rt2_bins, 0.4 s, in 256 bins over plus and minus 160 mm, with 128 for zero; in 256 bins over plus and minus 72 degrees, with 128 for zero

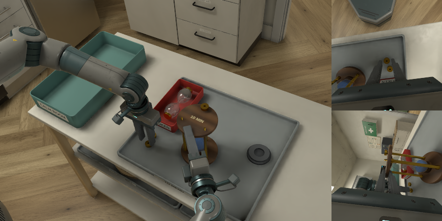R 611 166 184, 37 93 0, -1 0 -100, 10. L 528 316 48, 0 0 -100, -41 91 0, 35. Base. Camera 309 -376 1015, 27 60 -76, 84 -52 -11

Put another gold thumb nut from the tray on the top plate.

0 128 128 128 128 128 128 255 129 128 120 128 128 128 186 128 128 128
